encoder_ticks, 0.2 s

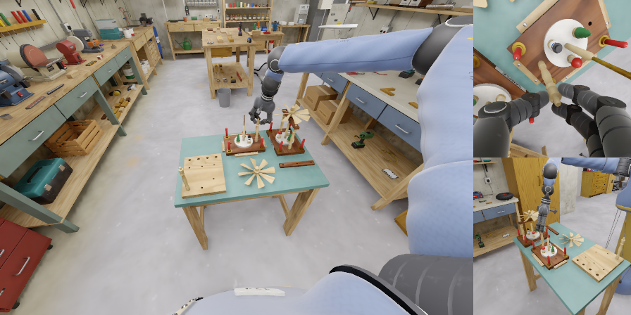R joints 108 43 -114 97 -64 -4 97, 906 -299 173, 33 2 -94, 65 72 25, 6, tips 0 -15 175, 15 17 178, -15 10 176. Torso joints 661. Base. Camera 137 -22 698, 69 -13 -71, -19 -98 0
3275,2541,748,3147,1319,2006,3149,6,0,-15,175,15,17,178,-15,10,176,661,0,0,2048

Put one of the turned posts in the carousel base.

3276,2541,749,3146,1319,2007,3149,0,0,-12,174,15,11,176,-15,11,176,660,0,0,2048
